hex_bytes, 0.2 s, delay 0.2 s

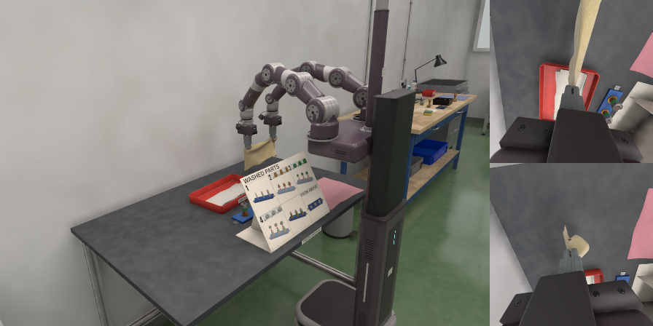R 141 540 1913, 0 100 1, 78 0 -63, 2. L -5 542 1734, 0 100 -1, 77 -1 -63, 2. Base. Camera 761, -1 34 94, 100 4 0

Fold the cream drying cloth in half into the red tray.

81E807801800800800F7681C8077FB800800800F7B80C85A800
